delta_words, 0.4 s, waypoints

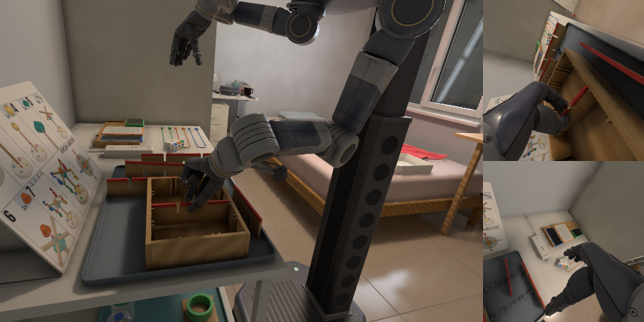R -164 22 849, 1 99 -12, -76 9 65, 96, tips 15 -12 123, 21 106 124, 4 106 125, -13 107 122, -28 104 102. L -76 308 519, -44 90 -10, 29 4 -96, 0, tips 15 -39 124, 23 -53 125, 6 -54 125, -9 -40 59, -20 -38 55. Base. Camera 1150, 4 35 94, 99 -10 0

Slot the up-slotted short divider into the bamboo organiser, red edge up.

R right 0 L down 6 close 1t501493498i499504499m500504499r500500499l501500500 B500500500
